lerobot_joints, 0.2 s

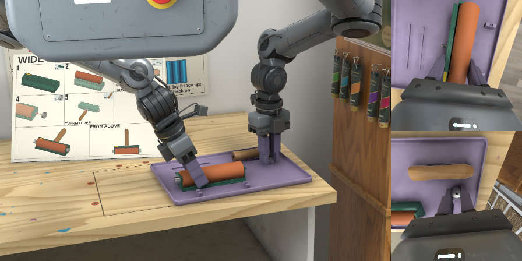R joints 56 38 -81 70 -68 -20 -90, 500 -286 860, 0 0 -100, 44 -90 0, 21. L joints 64 10 -112 85 -35 -21 -99, 391 -99 866, 12 -41 -91, -96 -28 0, 52. Torso joints 649. Base. Camera -947 -81 1444, 94 -1 -33, -3 -100 -4
{"right_j1.pos": 55.7, "right_j2.pos": 37.9, "right_j3.pos": -81.3, "right_j4.pos": 69.9, "right_j5.pos": -67.7, "right_j6.pos": -20.3, "right_j7.pos": -90.3, "right_grip.pos": 22, "left_j1.pos": 64.5, "left_j2.pos": 9.5, "left_j3.pos": -111.8, "left_j4.pos": 85.3, "left_j5.pos": -34.9, "left_j6.pos": -21.1, "left_j7.pos": -99.1, "left_grip.pos": 55, "t1.pos": 648.8, "forward.pos": 0.0, "left.pos": 0.0, "turn_left.pos": 0.0}

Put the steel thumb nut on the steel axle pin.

{"right_j1.pos": 56.5, "right_j2.pos": 38.8, "right_j3.pos": -80.7, "right_j4.pos": 71.0, "right_j5.pos": -69.3, "right_j6.pos": -19.7, "right_j7.pos": -89.6, "right_grip.pos": 16, "left_j1.pos": 65.4, "left_j2.pos": 9.9, "left_j3.pos": -111.2, "left_j4.pos": 86.8, "left_j5.pos": -36.1, "left_j6.pos": -21.5, "left_j7.pos": -98.2, "left_grip.pos": 13, "t1.pos": 648.9, "forward.pos": 0.1, "left.pos": 0.0, "turn_left.pos": 0.0}
